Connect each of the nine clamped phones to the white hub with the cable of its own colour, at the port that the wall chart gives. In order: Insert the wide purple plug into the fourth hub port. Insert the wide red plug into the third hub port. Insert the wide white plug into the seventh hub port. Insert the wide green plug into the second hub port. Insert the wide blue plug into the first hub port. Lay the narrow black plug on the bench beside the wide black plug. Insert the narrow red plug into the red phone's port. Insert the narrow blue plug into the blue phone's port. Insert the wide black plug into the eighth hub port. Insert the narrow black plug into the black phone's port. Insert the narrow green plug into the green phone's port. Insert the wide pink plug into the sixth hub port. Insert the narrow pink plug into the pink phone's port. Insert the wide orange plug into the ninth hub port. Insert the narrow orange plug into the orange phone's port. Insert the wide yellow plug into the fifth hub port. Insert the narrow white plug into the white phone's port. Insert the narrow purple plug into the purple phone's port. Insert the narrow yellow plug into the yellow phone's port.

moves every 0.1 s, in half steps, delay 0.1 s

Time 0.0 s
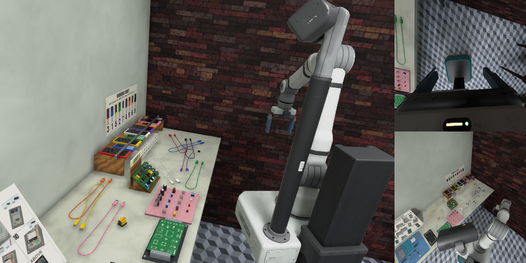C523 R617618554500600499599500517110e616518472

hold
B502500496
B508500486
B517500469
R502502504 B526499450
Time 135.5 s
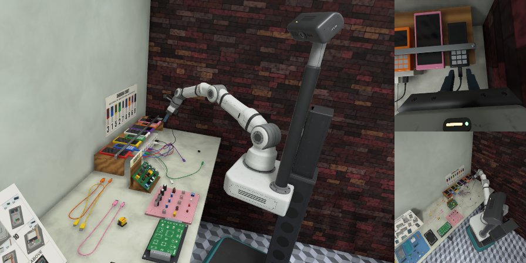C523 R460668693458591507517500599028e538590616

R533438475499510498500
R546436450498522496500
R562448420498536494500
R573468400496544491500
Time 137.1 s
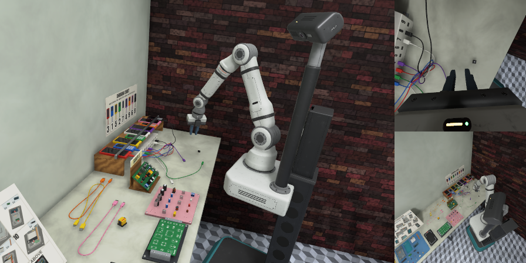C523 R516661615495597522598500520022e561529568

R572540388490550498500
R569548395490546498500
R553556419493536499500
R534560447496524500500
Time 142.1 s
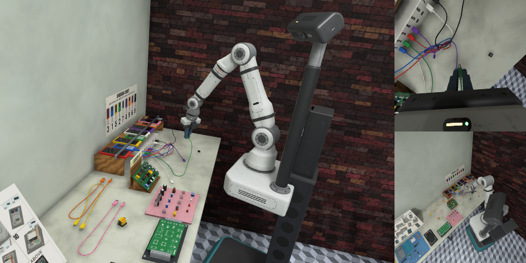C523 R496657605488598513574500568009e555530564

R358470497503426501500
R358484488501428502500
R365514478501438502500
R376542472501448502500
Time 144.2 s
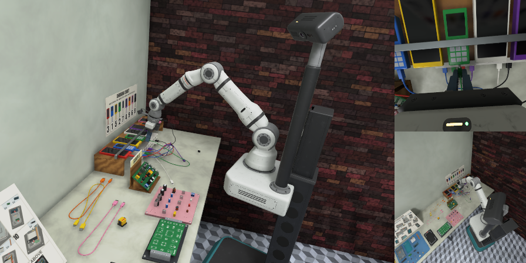C523 R446670601482598504517499599009e523556570

R477500503
R476500504
R476500504
hold
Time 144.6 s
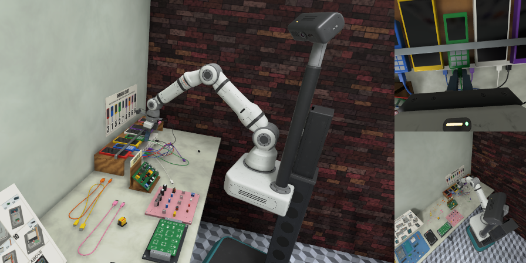C523 R444670602484599503517499599009e522558570

hold
R494500500
R504500498
R506500500
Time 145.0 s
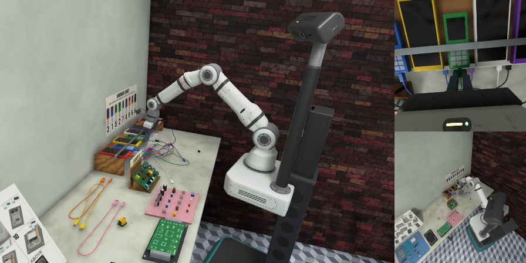C523 R444670602483598504517499599009e523557570

hold
hold
R502498499500500500500
hold
hold
hold
R500498500
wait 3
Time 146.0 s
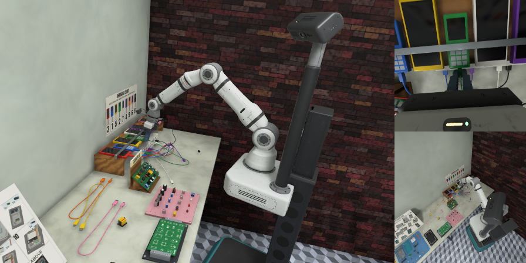C523 R444670602482598504517499599009e523557570

R500498500500500500519
hold
hold
R502500499
hold
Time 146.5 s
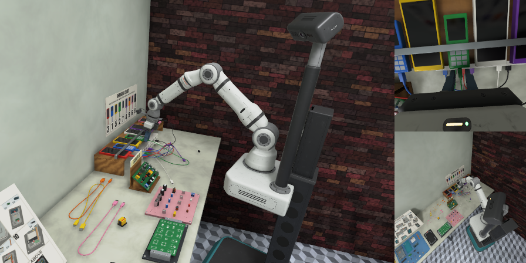C523 R444670602482598504517499599028e523556570

hold
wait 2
R506478498
R511456491497502499500
R511434469498510501500
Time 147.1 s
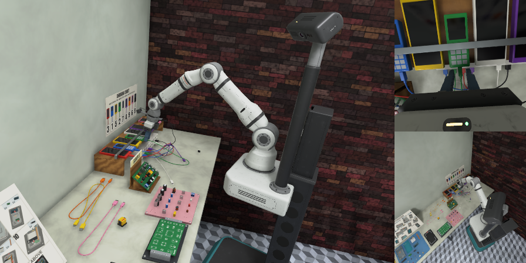C523 R445666601482598503517500599028e525554569

R508432442500520500500
R499442409500532500500
R494456386499542498500
R488470373499548498500
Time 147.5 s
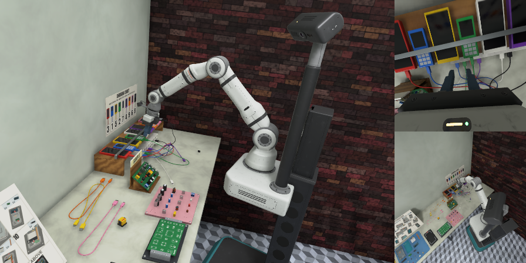C523 R445654585483598507537500593028e529546559

R486474367500550500500
R486478367500550500500
R487478369498550501500
R487480369498550501500
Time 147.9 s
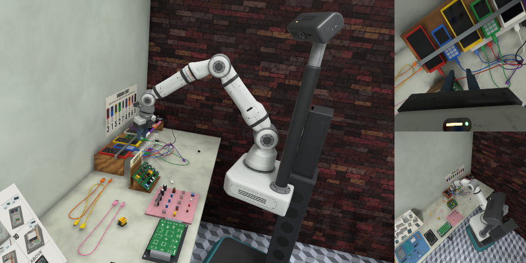C523 R442649559486598513566499575028e529543544

R488478368498550501500
R488474368500550500500
R487470371500550500500
R487472371500550500500
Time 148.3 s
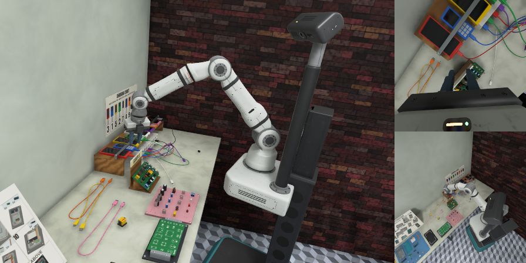C523 R439644533491598517588499548028e527545531

R489480370498548501500
R490508372500548500500
R490536376500546500500
R490568387499542498500
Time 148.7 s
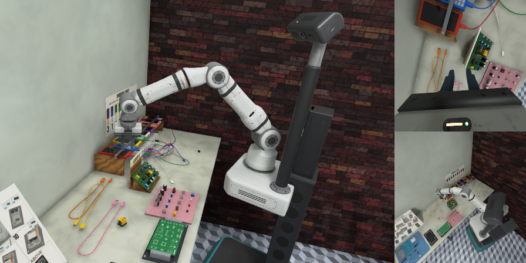C523 R437645507497598520599499517028e522554518

R491586400498538501500
R493598410498534501500
R492598414498532501500
R496594432500524500500
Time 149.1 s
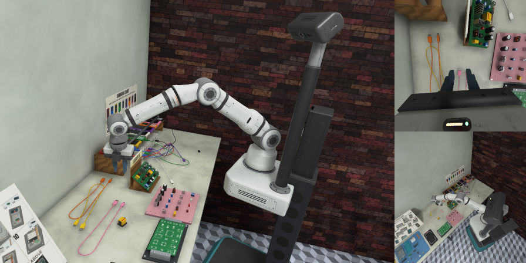C523 R435663488502598520600499492028e514570507

R498586453500516500500
R499568477498508501500
R498550490498504501500
R499526498
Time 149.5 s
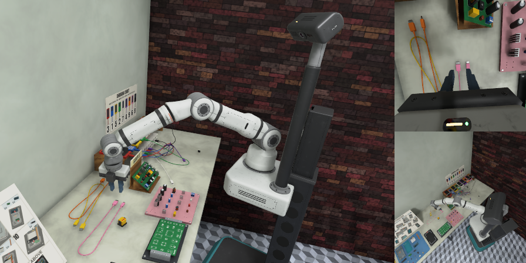C523 R435678482504598519599499484028e510581503

hold
hold
hold
hold
R494516502501498502500
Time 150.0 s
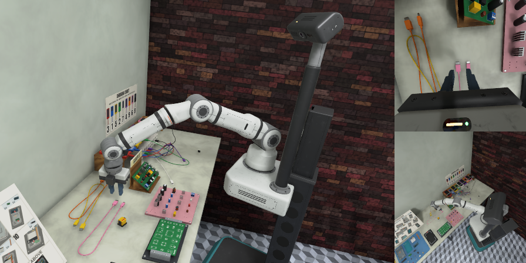C523 R435679482504598519599499484028e510582502

R490534502501496502500
R490550502
R492550501500496500500
R498542501
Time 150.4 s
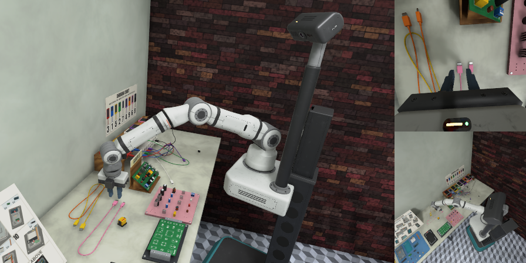C523 R433686482503598520599500486028e508588502

R497530499
R499520498
R500512500
R500508500
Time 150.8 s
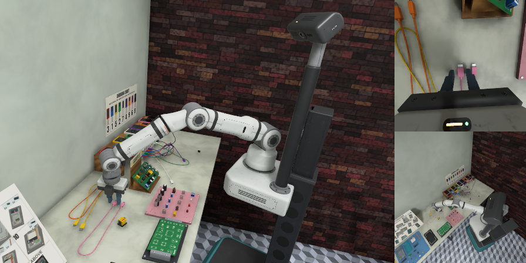C523 R433692482503598520599500487028e507591501

R500508500
R500508500
hold
hold
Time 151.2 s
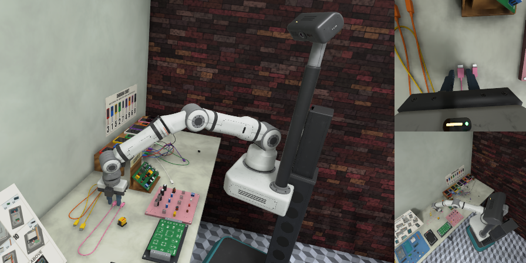C523 R432693482503598520599500487028e507592501

R502504499500500500472
hold
hold
hold
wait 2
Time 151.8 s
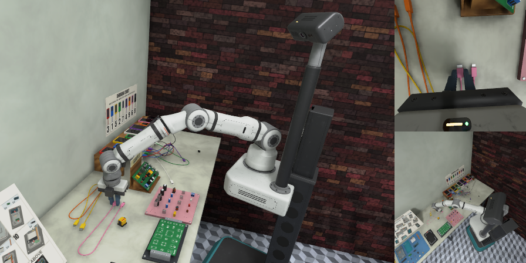C523 R433693482503598520599500487015e507592501

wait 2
R497480499501498502500
R494454496501492502500
R490420482503474501500
R484400468504452500500
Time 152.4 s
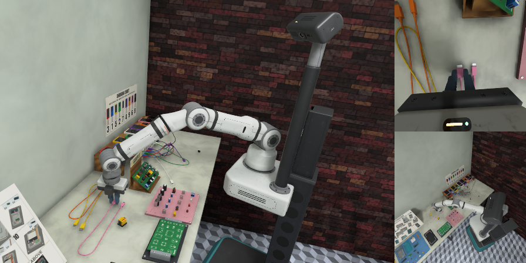C523 R432687481501598520600500491015e509587501

R475388450507430501500
R471384441509416501500
R468382440510408502500
R471382441509406507500
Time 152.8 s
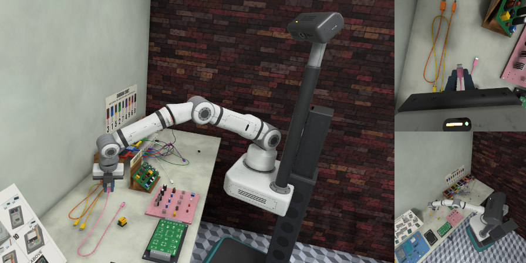C523 R427665471490597523592500540015e513581497

R474372454511408511500
R481362471512412514500
R490356496513420521500
R499358513513430525500
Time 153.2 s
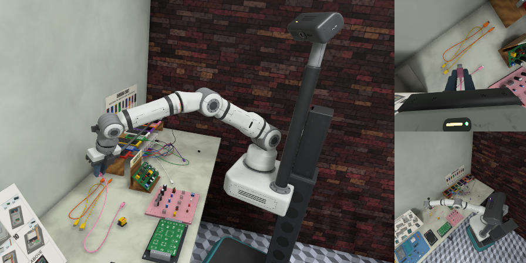C523 R422639463470594517551500586015e522565498

R507356527509438527500
R509358531507442527500
R509358533505446528500
R510358530503452527500
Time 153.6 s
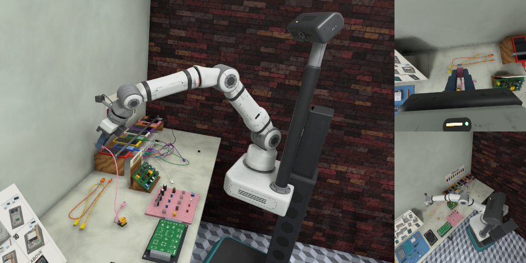C523 R423611468447585505509500600015e537542509

R510356524500460526500
R506354519497466523500
R504354514496472521500
R502352510495478519500
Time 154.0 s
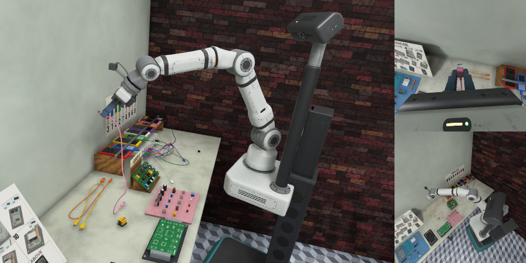C523 R425582473435575488482500598015e549532518

R503354507495482519500
R504354505494484518500
R504354505494488518500
R505352507494490518500
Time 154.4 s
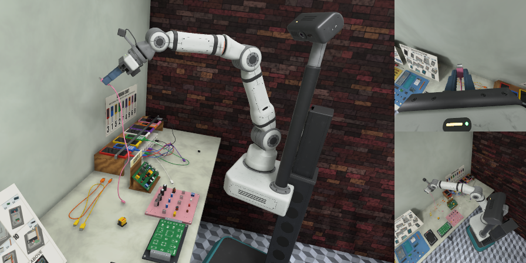C523 R426553474428565477470500595015e554529522

R507352506495492519500
R508354510493496520500
R513370521492500518500
R517390536494504516500
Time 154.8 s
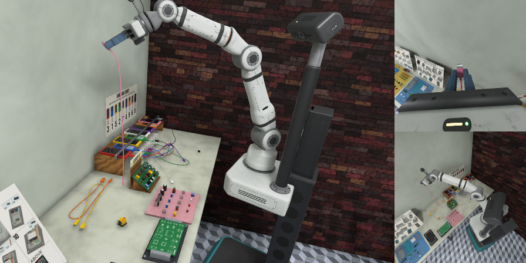C523 R427523476421554471466500594015e553529523

R524420553496506512500
R529446564497510508500
R532470576498512505500
R534482588499514503500
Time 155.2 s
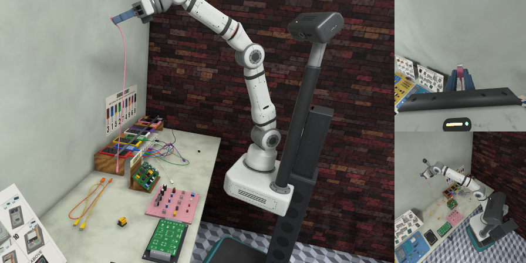C523 R432509487416547474470500596015e561525528

R540492600501516502500
R544498610500518500500
R547500619502520499500
R551500628501522497500
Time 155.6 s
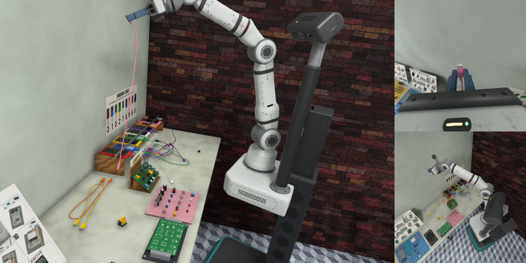C523 R440507507413546483481500598015e575520535

R554500634501524497500
R557500637500526500500
R558500638500526500500
R560500638500528500500
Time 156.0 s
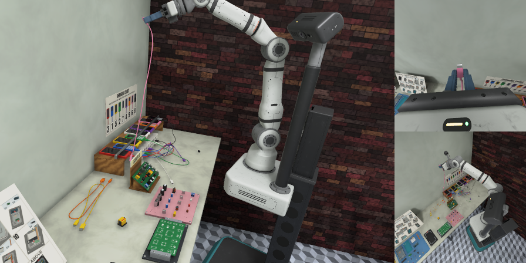C523 R451507534411546497497500600015e590518539

R560500638501530497500
R560500638500530496500
R561500637499532492500
R562502639499532492500
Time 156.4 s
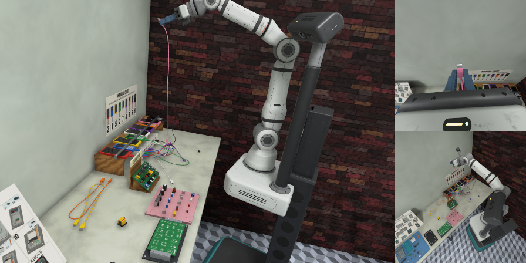C523 R464507561413548514516501599015e599517539

R562502639498534490500
R562502639497534488500
R562502639498534490500
R562502639499534492500
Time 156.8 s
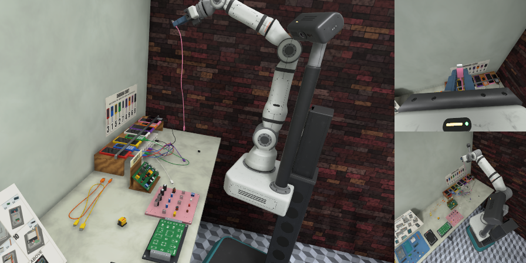C523 R477508588422554531537501593015e599517538

R562500639500534496500
R562498639500534500500
R561498641504532505500
R563498641507534506500
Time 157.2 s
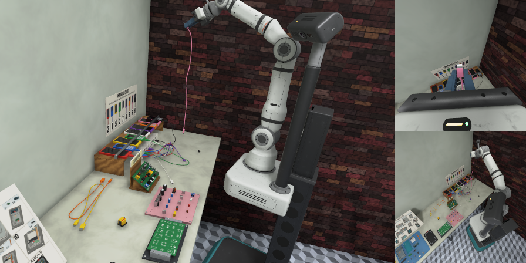C523 R489508615431555547557501582015e596517539

R565504640507538506500
R564514638504544505500
R564532638500556500500
R565550631497568497500
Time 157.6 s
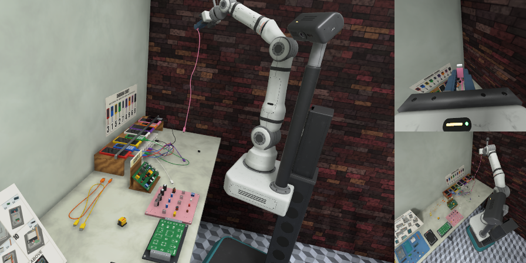C523 R503510643445551566577501564015e592518543

R563572621489580494500
R561588609482586494500
R552602600481580495500
R544612590481570497500
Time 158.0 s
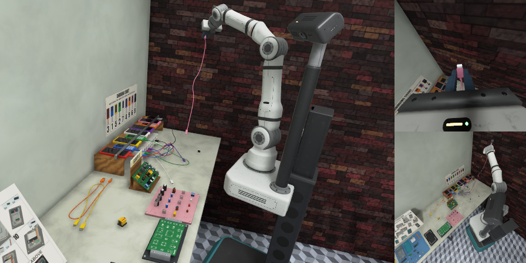C523 R516524666486559579599501516015e581520556

R538620580482554499500
R529624575485542500500
R520628570486528502500
R508628566486518502500
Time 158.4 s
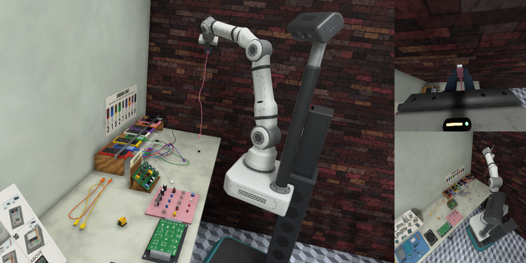C523 R523548681514568572598500480015e571526570

R490626565488502503500
R470624564488488503500
R448618563490470502500
R427610559490456502500
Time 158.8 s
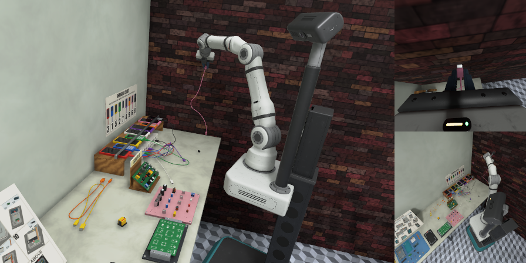C523 R520573694513575565598500481015e566532582

R410606548489444500500
R400604535489438500500
R396604515488436498500
R394602494488436498500
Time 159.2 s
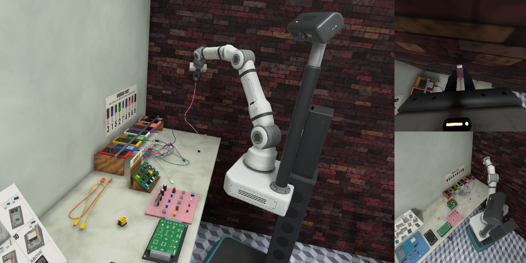C523 R502595704489580559598500519015e559542593

R394598468488440496500
R400596446486442493500
R412596424485444491500
R428598411486444488500
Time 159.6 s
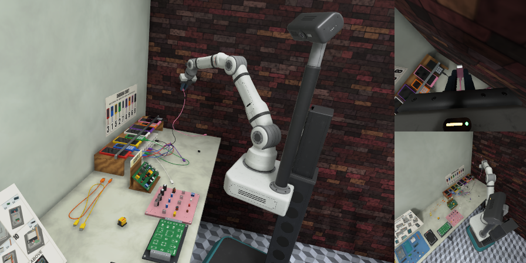C523 R482615697472586543583499556015e552549598

R449596398486446488500
R465592389488450486500
R479584381488454488500
R486574382490460487500
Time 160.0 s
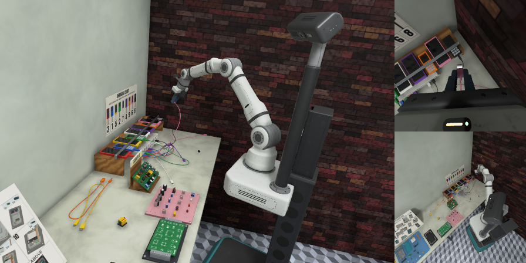C523 R472635677467591524558499581015e548550595

R495546420494474492500
hold
hold
R501498502
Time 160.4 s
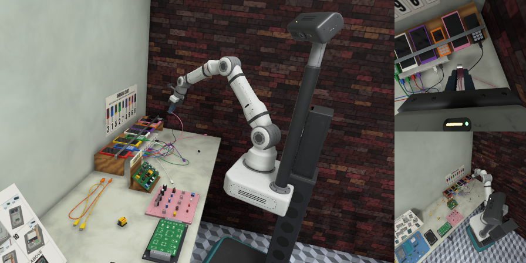C523 R471643663468593516545500590015e547548592

hold
hold
R502514469498492496500
R502536417497480493500
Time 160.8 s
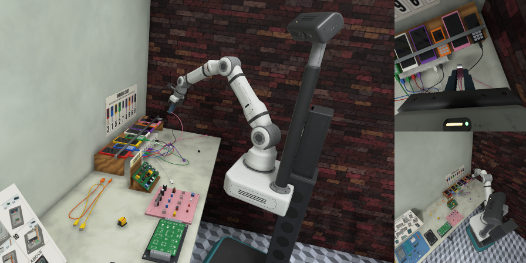C523 R471643663468594516545500590015e546548592

R502552376495472489500
R503554362495472487500
R501564372495474487500
R495580383497476488500
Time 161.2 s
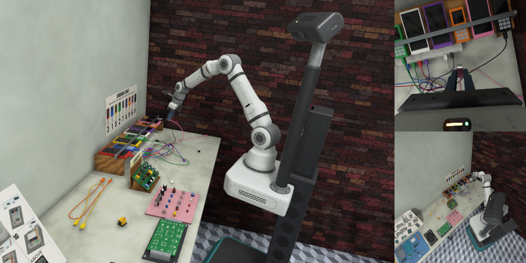C523 R471653639473596508528500596015e544544583

R482600414498482490500
R465618452498488494500
R453618485
R447604503
